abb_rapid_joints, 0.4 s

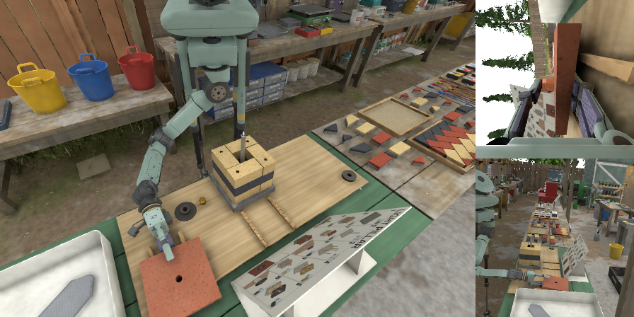R joints 77 52 -75 92 -81 28 44, 900 -174 55, 90 42 -11, -10 -5 -99, 46. Torso joints 617. Base. Camera 1176 -17 715, -70 9 -70, 12 99 1
MoveAbsJ [77.5,52.5,-74.8,91.8,-81.3,28.2,44.3], vmax, fine, tool0;
g_MoveTo 45.7;
Set_torso [617.2];
Set_base [0.0,0.0,0.0];

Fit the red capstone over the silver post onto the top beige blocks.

MoveAbsJ [76.4,52.8,-74.6,91.2,-81.6,27.4,44.8], vmax, fine, tool0;
g_MoveTo 45.0;
